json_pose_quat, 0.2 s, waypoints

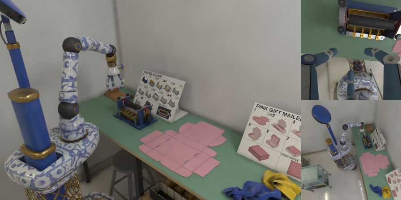R 485 29 261, -1 0 -100, -61 -79 0, 69, tips 0 -43 147, 37 21 146, -37 21 146. Base. Camera -745 -1068 915, 75 50 -43, 53 -85 -6
{"arm": {"position": [0.485, 0.029, 0.261], "rotation": [0.001, -0.946, 0.324, 0.004], "gripper": 0.069, "thumb": [0.000, -0.043, 0.147], "index": [0.037, 0.021, 0.146], "middle": [-0.037, 0.021, 0.146]}, "base": [0.000, 0.000, 0.000]}

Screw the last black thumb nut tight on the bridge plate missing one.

{"done": true}
